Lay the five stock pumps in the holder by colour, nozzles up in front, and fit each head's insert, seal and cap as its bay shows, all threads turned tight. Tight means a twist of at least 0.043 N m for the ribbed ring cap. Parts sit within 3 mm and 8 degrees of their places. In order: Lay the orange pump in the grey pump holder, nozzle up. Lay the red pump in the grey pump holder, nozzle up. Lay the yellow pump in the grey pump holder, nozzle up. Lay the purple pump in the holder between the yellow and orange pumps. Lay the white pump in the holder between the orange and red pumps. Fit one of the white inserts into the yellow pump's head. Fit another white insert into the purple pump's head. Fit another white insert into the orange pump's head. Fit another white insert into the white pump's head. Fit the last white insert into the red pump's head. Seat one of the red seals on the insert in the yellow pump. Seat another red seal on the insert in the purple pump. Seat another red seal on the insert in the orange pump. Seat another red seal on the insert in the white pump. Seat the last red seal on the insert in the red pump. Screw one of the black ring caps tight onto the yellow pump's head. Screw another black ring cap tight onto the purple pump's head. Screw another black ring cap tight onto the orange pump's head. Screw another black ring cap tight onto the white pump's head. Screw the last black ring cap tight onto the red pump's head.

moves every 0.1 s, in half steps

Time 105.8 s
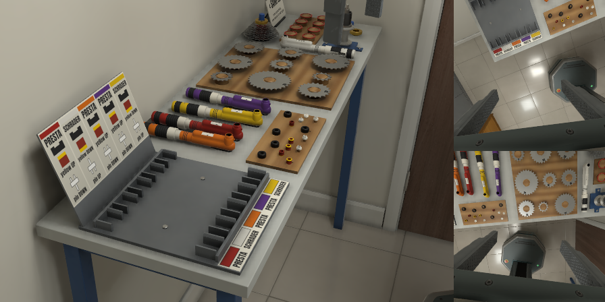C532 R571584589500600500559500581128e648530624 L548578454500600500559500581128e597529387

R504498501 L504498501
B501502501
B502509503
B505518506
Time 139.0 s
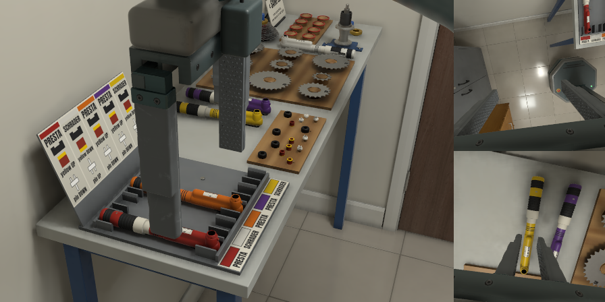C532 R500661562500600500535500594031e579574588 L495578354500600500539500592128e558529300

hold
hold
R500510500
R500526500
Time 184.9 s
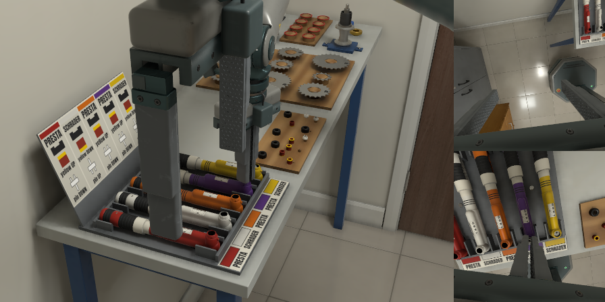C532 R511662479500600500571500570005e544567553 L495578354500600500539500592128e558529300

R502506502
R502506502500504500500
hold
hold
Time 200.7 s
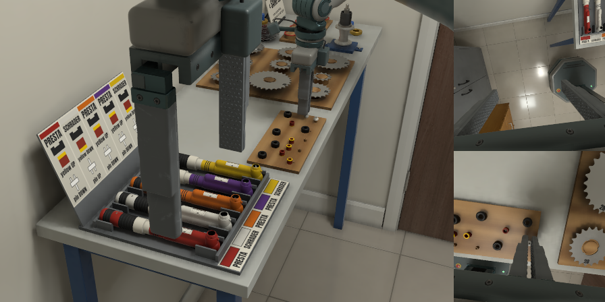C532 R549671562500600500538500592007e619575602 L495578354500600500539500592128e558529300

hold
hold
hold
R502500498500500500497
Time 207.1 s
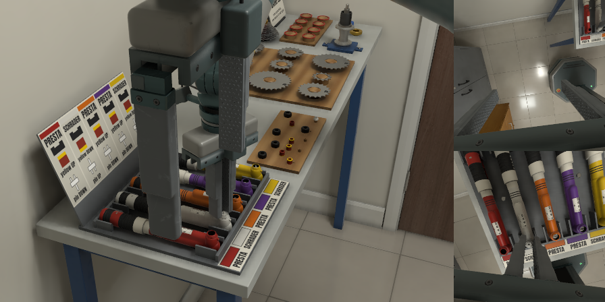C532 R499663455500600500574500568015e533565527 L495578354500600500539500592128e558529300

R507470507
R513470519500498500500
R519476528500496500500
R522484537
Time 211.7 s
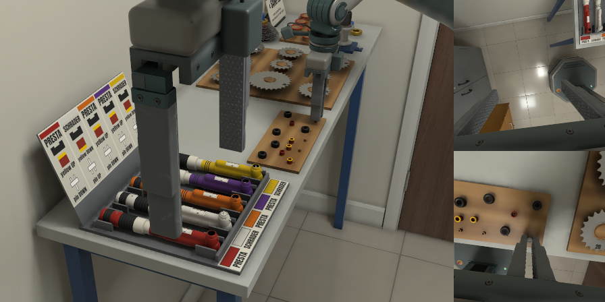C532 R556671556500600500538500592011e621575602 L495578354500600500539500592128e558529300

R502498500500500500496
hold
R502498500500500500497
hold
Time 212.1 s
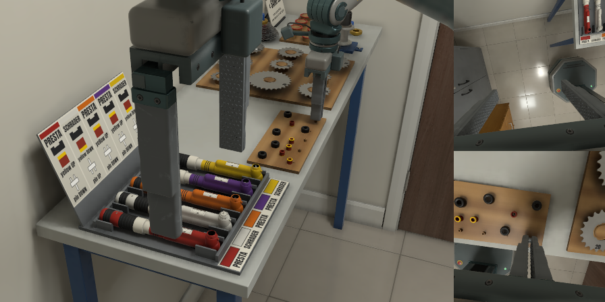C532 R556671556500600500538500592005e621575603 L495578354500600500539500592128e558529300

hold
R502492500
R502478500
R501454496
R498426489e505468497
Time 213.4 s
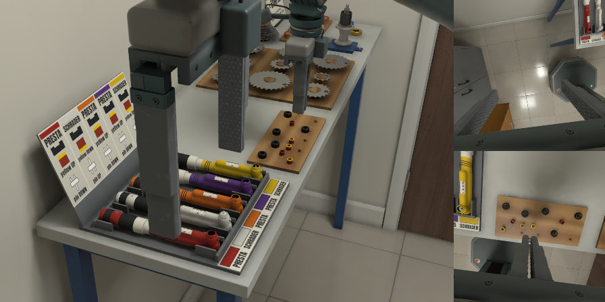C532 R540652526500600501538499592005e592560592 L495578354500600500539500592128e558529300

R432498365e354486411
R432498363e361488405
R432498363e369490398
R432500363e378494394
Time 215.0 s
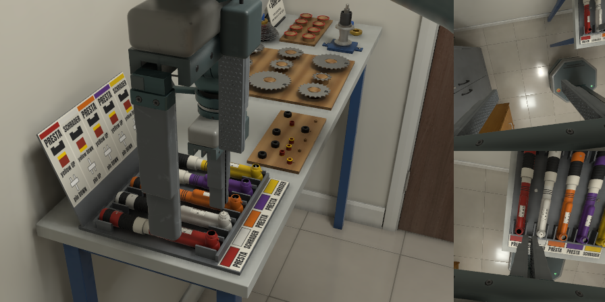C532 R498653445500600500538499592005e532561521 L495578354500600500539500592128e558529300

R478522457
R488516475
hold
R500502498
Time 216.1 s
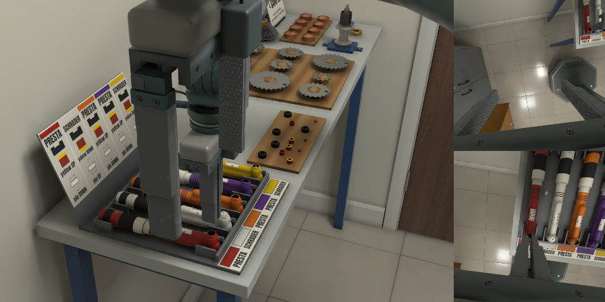C532 R496656441500600500538500592005e530564515 L495578354500600500539500592128e558529300

hold
R504512501
R504528501
R504536501
R504532503500502500500
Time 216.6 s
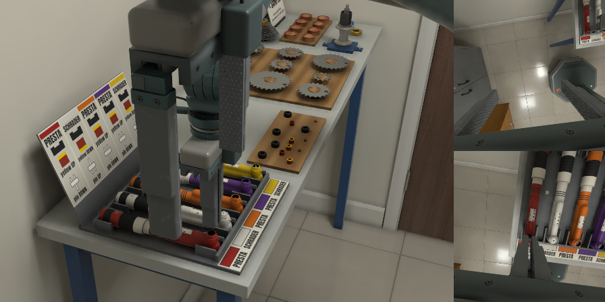C532 R496659441500600500538500592005e530567515 L495578354500600500539500592128e558529300

R504522503500516500500
R502514500500532500500
R502508500500544500500
R502504500500550500500
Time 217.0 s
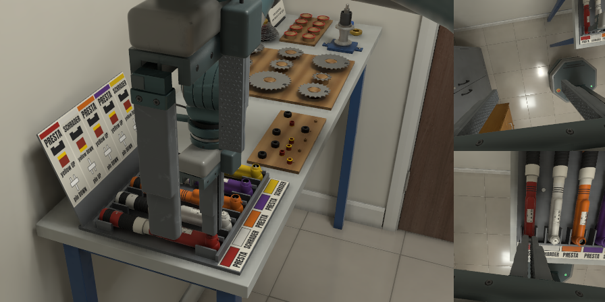C532 R496662441500600500550500587005e530568514 L495578354500600500539500592128e558529300

R502504500500552500500
R504504501500550502500e500494492
R504504501500536500500
hold
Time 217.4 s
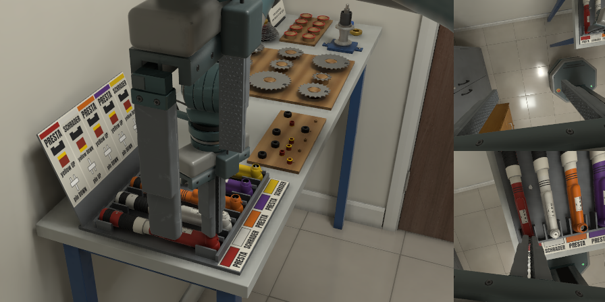C532 R496663441500600500571500571005e530567514 L495578354500600500539500592128e558529300

hold
hold
R504498501500502502500
hold
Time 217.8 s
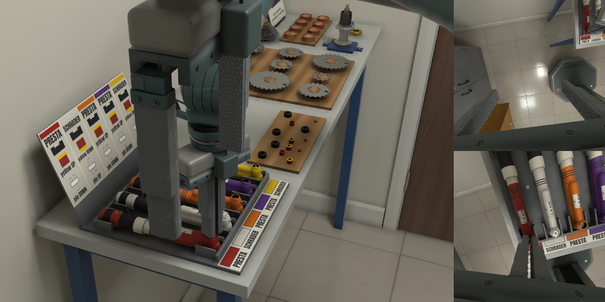C532 R496663441500600500573500568005e530567514 L495578354500600500539500592128e558529300

hold
R502498502
R502498502500500500510
hold
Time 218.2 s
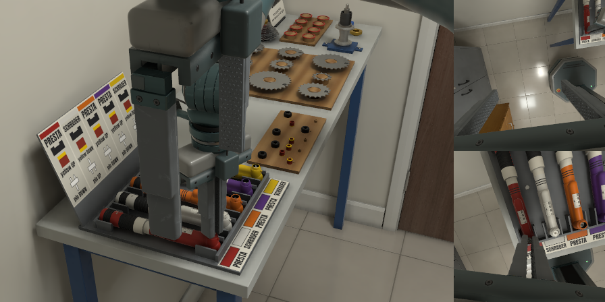C532 R496663441500600500574500568015e530567514 L495578354500600500539500592128e558529300

hold
hold
R504496501
R504484501
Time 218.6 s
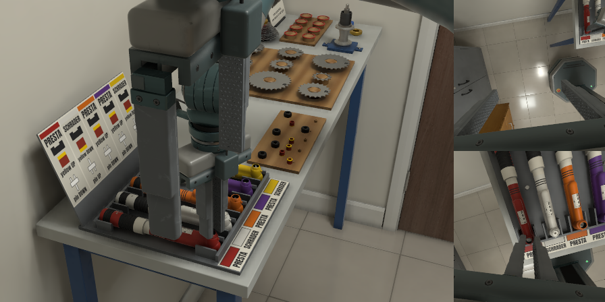C532 R496663441500600500574500568015e530567514 L495578354500600500539500592128e558529300

R505474505
R509470516500498500500
R513474527500496500500
R517482538
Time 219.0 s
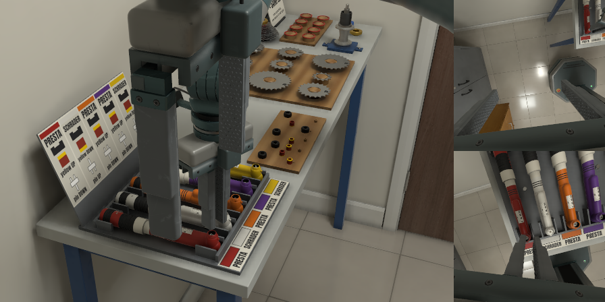C532 R497659443500600500573500569015e531564516 L495578354500600500539500592128e558529300

R520488546500496500504
R527494562500494500500
R534496580500490500500e524486576
R546498604500488500500e535482596
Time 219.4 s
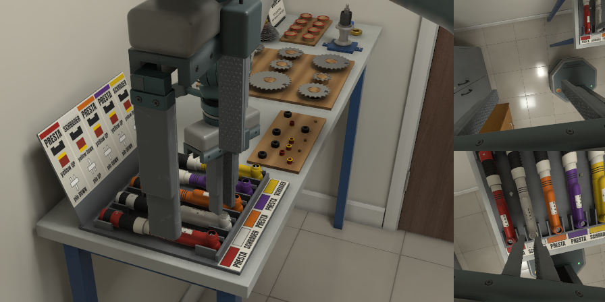C532 R501658453499600500570500571019e533562525 L495578354500600500539500592128e558529300

R552498622500486500500
R558498633500486500500
R561498640500484498500
R561498640500484498500e570494625
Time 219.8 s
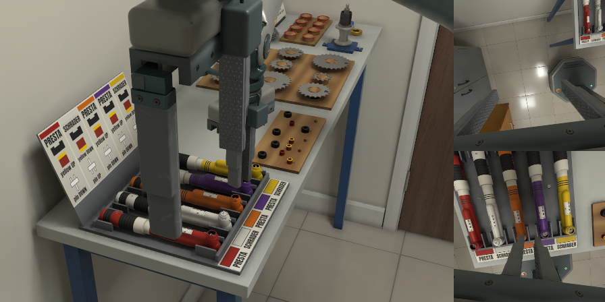C532 R509658474499600500564501577019e541560544 L495578354500600500539500592128e558529300

R561498640500484498500e577494620
R561498640500484498500e586494618
R561498640500484498500e592498615
R561498640500484500500e599502610
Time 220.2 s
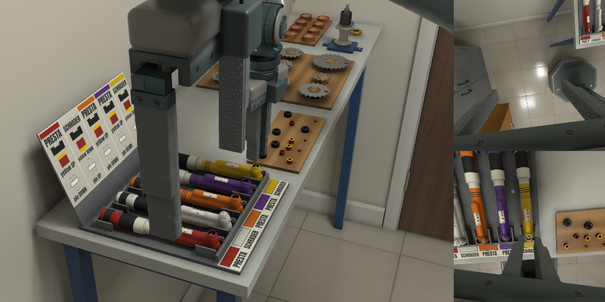C532 R518658496500600499557501582019e554559563 L495578354500600500539500592128e558529300

R561498642502484500500e606506607
R561500642502484500500e611510600
R563500642502484498500e618510596
R563500640500486498500e626510589
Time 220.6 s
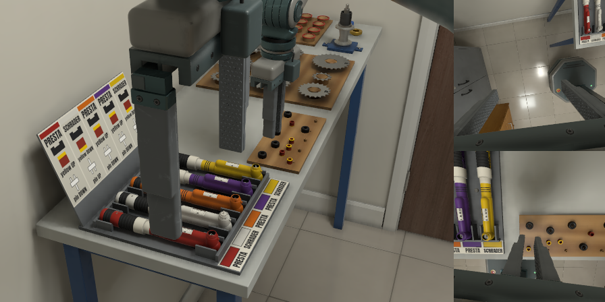C532 R527658518499600500550501587019e572560580 L495578354500600500539500592128e558529300

R561498640500486498500e629512581
R560500635500486500500e629516571
R557502631502486500500
R553510618502486500500
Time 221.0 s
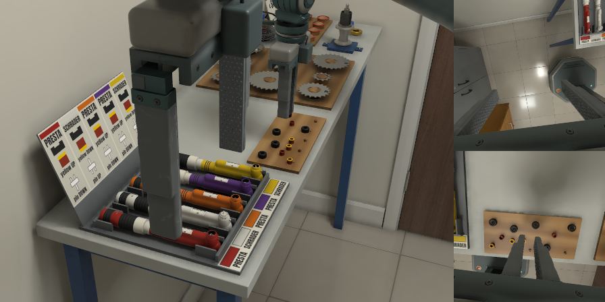C532 R536659539499600499543501590019e593562593 L495578354500600500539500592128e558529300

R546520602502488500500
R533534575
R521544549
R512536525500498498500
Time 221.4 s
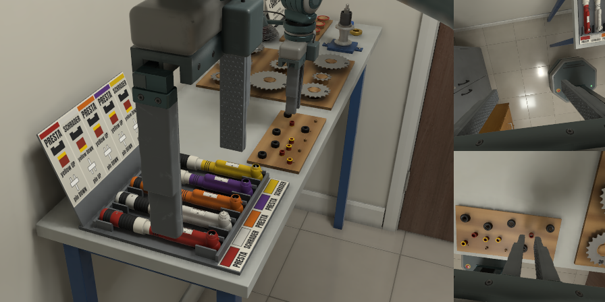C532 R541664551499600499539501592019e606567598 L495578354500600500539500592128e558529300

R506522509
R504508503
hold
hold
hold
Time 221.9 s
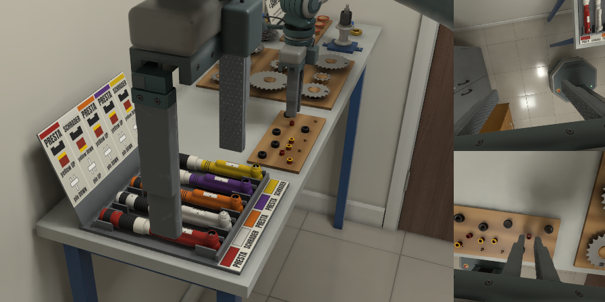C532 R542666552500600500538500592019e606569599 L495578354500600500539500592128e558529300

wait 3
R502498498
hold
hold
R502510498e494500499
R502522498e490502498
R502530498e486508497
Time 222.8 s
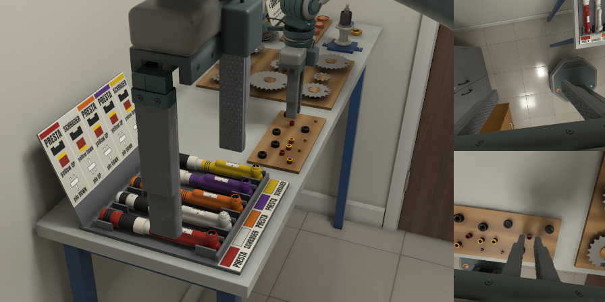C532 R542667552500600500539500592019e606569599 L495578354500600500539500592128e558529300

R500528498
R500522500
R502516500
hold
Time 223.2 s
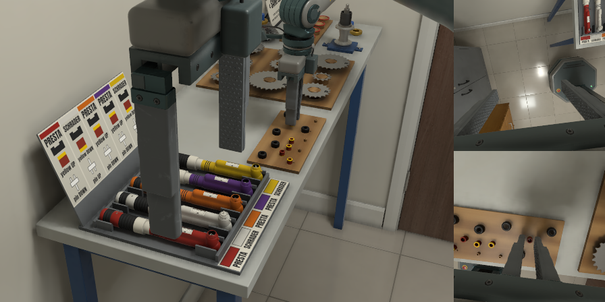C532 R541671551500600500538500592019e604570598 L495578354500600500539500592128e558529300

hold
hold
R502500500500500502481
hold
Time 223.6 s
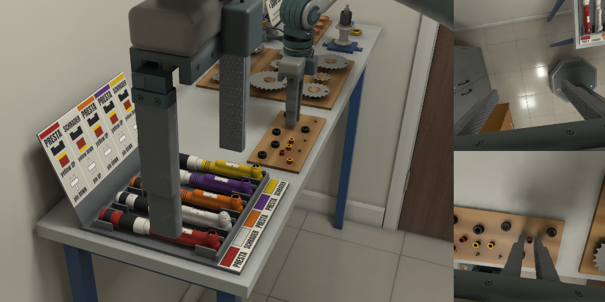C532 R542672551500600500538500592014e604571598 L495578354500600500539500592128e558529300

hold
hold
R502496498
R502486498
R500470498
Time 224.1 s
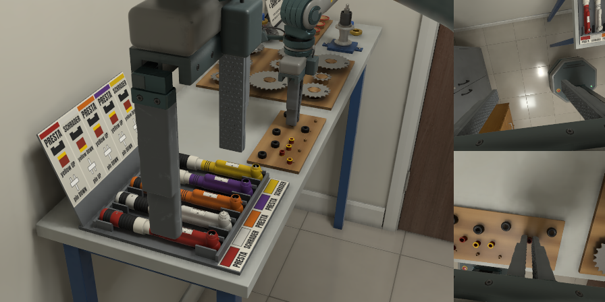C532 R542671551500600499538501592011e605571599 L495578354500600500539500592128e558529300

R501446496
R498422489
R488408467
R477406441e456442473
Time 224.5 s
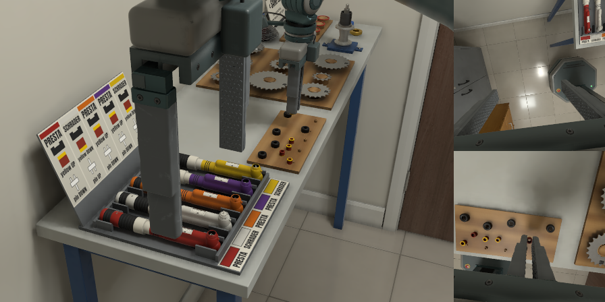C532 R541661550499600499539501592011e606566598 L495578354500600500539500592128e558529300

R464426410e418442458
R454450388
R451474373
R448488368
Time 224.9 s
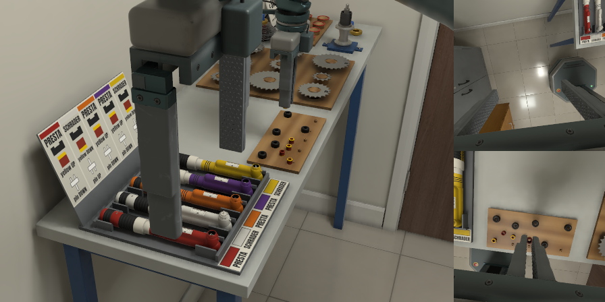C532 R534652534500600500538500592011e592558591 L495578354500600500539500592128e558529300

R448496366e370482421
R448498366e374484413
R449500368e381486408
R451500371
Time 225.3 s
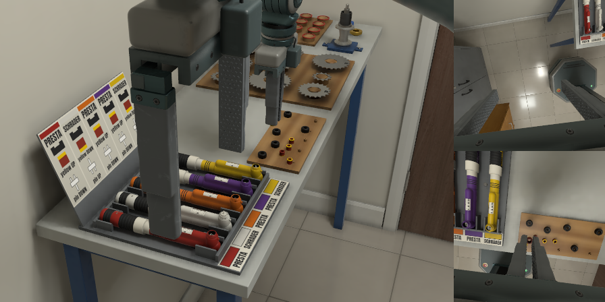C532 R525652513500600500539500592010e572555578 L495578354500600500539500592128e558529300

R455504384
R462508401
R471516425
R481524448
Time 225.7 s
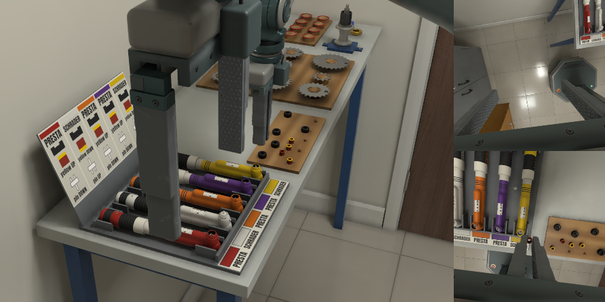C532 R519653496500600500538500592010e558555566 L495578354500600500539500592128e558529300

R490520468
hold
hold
R502500500500500500500
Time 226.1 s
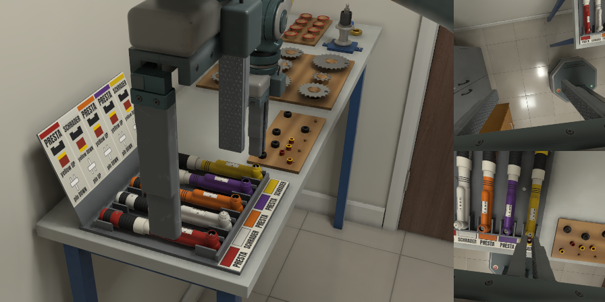C532 R517656492500600500538501592010e555557563 L495578354500600500539500592128e558529300

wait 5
R502498502
hold
hold
R504512503e495502495
R504524503e493510495
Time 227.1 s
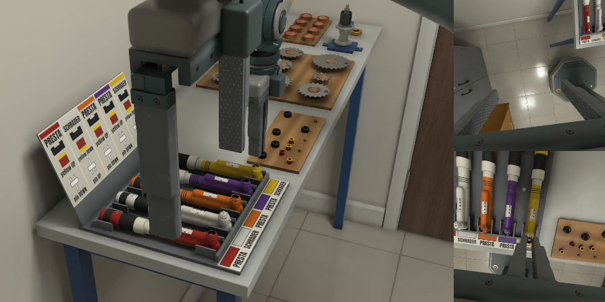C532 R517656493500600500538500592010e554557563 L495578354500600500539500592128e558529300

R504530501
R504528501
R502518500
hold
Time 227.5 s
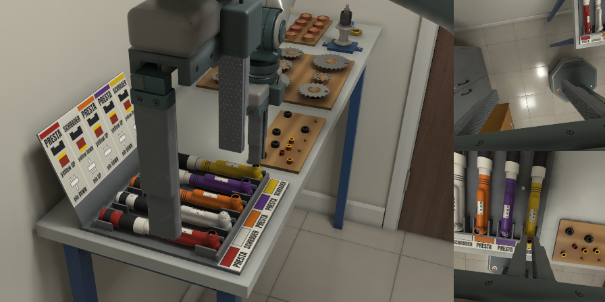C532 R517660493500600500538500592010e553560562 L495578354500600500539500592128e558529300

hold
hold
hold
R504502501500516500500
R504504501500532500500
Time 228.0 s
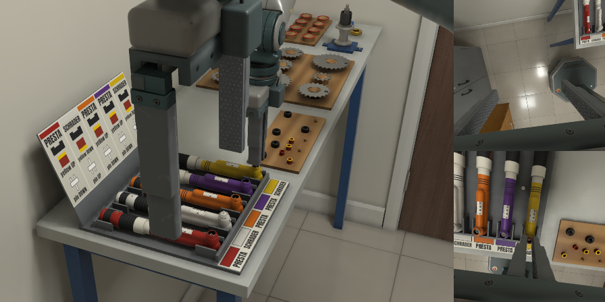C532 R517661493500600500540500592010e553560562 L495578354500600500539500592128e558529300

R504504501500544500500
R502504500500550500500
R502504500500552500500
R502504500500550500500
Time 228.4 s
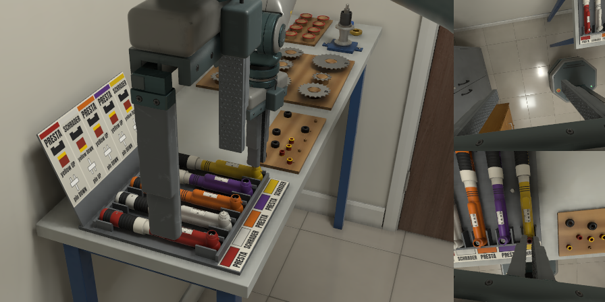C532 R517662493500600500562500579010e553560562 L495578354500600500539500592128e558529300

R502502500500536500500
hold
hold
R504502503500504500500
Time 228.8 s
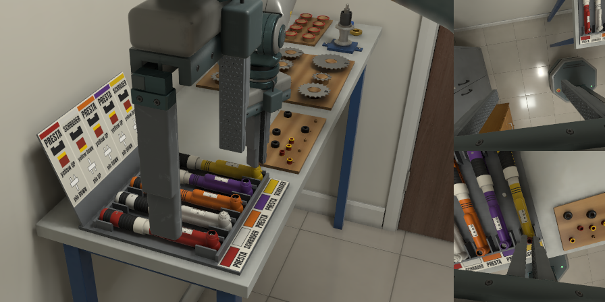C532 R517662492500600500573500568010e553560562 L495578354500600500539500592128e558529300

hold
hold
hold
R504504503500516500500e497496495
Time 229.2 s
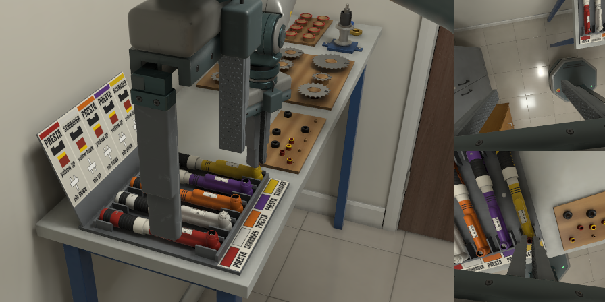C532 R517662492500600500574500567010e553560562 L495578354500600500539500592128e558529300

R504506503500532500500
R504510503500544500500
R502512502500550500500
R502514500500552500500
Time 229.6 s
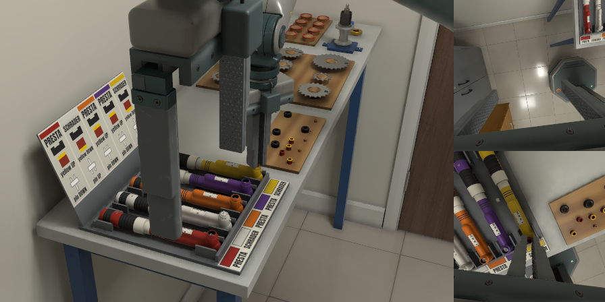C532 R517663492500600500586500552010e553559561 L495578354500600500539500592128e558529300

R502514500500542500500
R504514503500490500500
R504514503500430500500e496512499
R504516503500382500500e497518504
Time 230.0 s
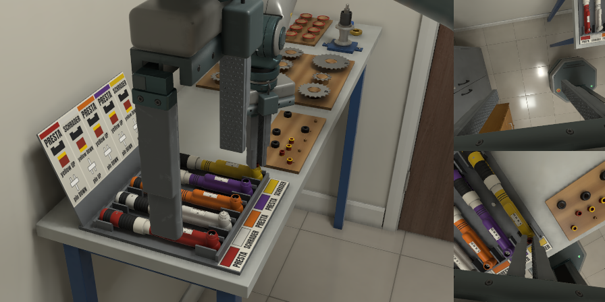C532 R517663492500600500587500549010e552560561 L495578354500600500539500592128e558529300

R504516503500358500500e497520504
R504514503500348500500e497522504
R504514503500352500500e497520504
R504514503500390500500e496518501
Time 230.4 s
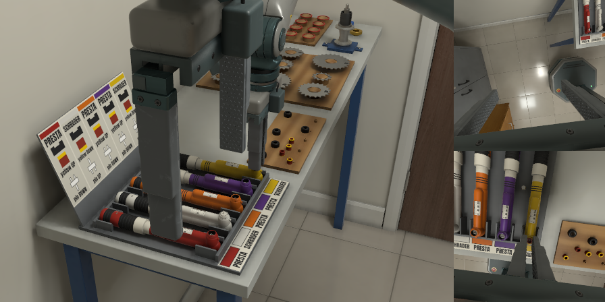C532 R517664492500600500529500596010e552561562 L496578354500600500539500592128e558529300

R504514503500434500500e496518501
Re496514499
hold
hold
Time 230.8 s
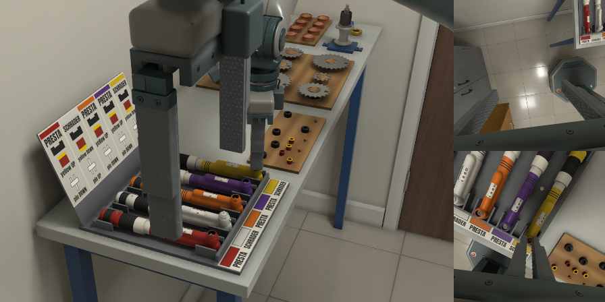C532 R517664492500600500502500600011e552562562 L495578354500600500539500592128e558529300

hold
R502506502
R504500503
R504498503
R504498503500498500510
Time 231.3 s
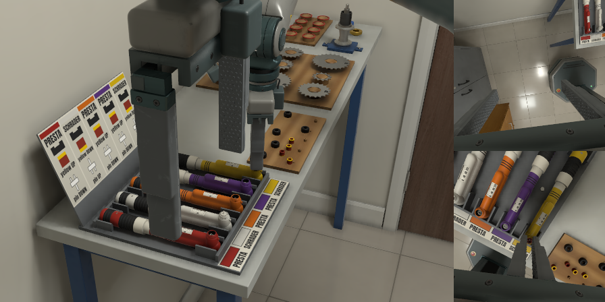C532 R517664492500600500501500600010e553562562 L495578354500600500539500592128e558529300

R504498503500498500508
hold
R502498500
R502496500
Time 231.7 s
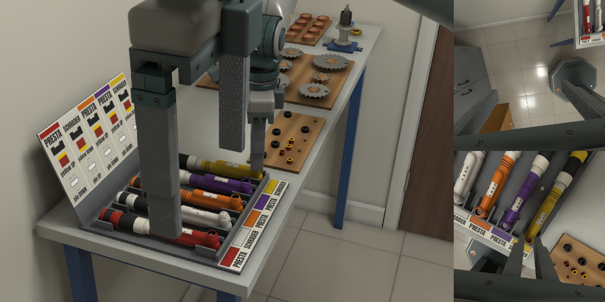C532 R517664493500600500500500600018e553562562 L495578354500600500539500592128e558529300

R502486500
R504476503500502500500
R511470508500506500500
R519474518500510500500
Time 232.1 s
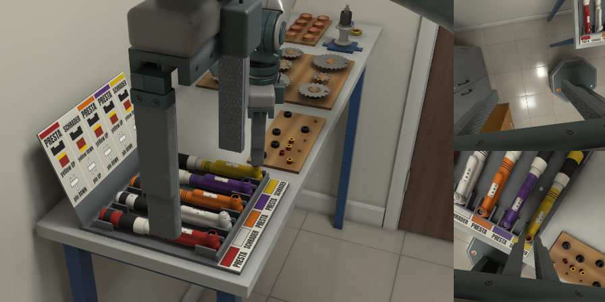C532 R518660493500600500502500600018e554560563 L495578354500600500539500592128e558529300

R533480531500518500500
R547488543500524500500
R562494559500534500500e555486553
R573500569500540500500
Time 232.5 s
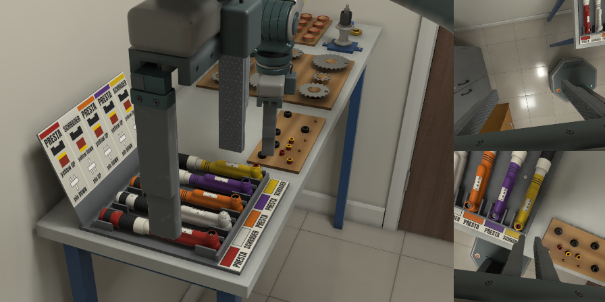C532 R524658500500600500516500599018e560558569 L495578354500600500539500592128e558529300

R576510571500544500500
R571522566500540500500
R554534551500530500500
R534542533500518500500
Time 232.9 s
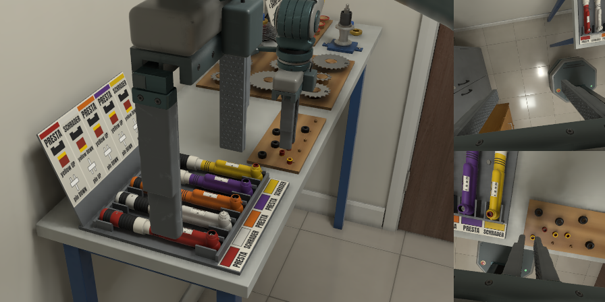C532 R535662510499600500536501593018e570559578 L495578354500600500539500592128e558529300

R519534516500510498500
hold
hold
hold
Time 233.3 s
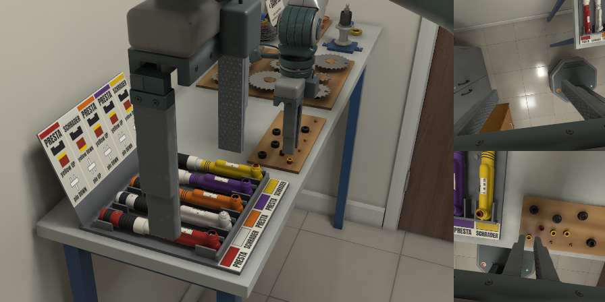C532 R536666511500600500538500592018e571562580 L495578354500600500539500592128e558529300

hold
R504512501
R504522499e491512496
R504530499e489516496
R502528498
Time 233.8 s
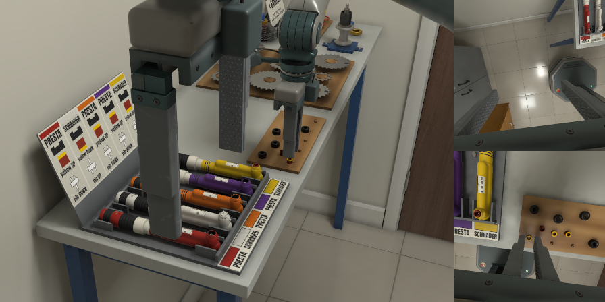C532 R536668511500600500538500592018e570564580 L495578354500600500539500592128e558529300

R502524500
R502516500
hold
hold
